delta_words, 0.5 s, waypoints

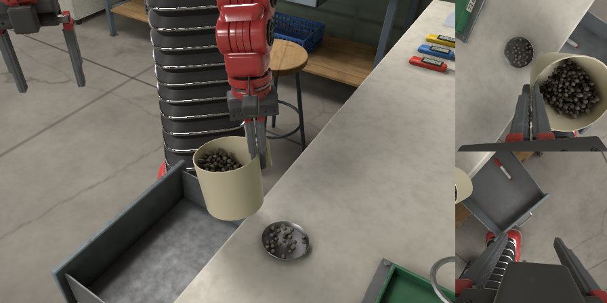R -287 342 586, 0 100 0, -98 0 -18, 80. L 54 495 560, 12 98 -15, -99 11 -6, 3. Camera 840, 0 64 77, 100 0 0

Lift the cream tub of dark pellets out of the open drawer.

R right 0 tipaway 0 L left 4 away 2 tipaway 1 tipleft 1 close 3
